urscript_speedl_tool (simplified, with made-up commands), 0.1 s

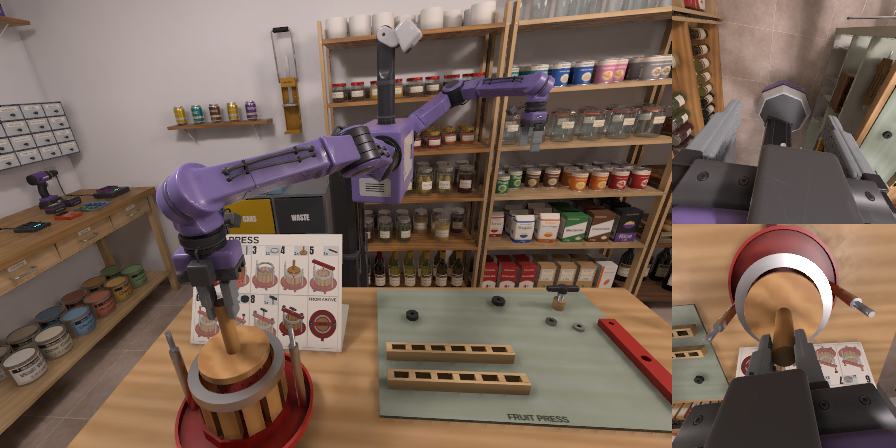R -220 340 442, 0 100 0, -100 0 1, 25. L 708 257 1206, 0 100 0, -13 0 -99, 94. Base. Camera 625, -3 40 92, 100 7 0

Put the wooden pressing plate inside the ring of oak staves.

right: speedl(in_tool([-0.001, 0.002, 0.119, 0.00, 0.00, 0.00]), a=5)
right: rq_move(213)
left: speedl(in_tool([0.000, 0.000, 0.000, 0.00, 0.00, 0.00]), a=5)
left: rq_move(0)
set_base([0.000, 0.000, 0.00])
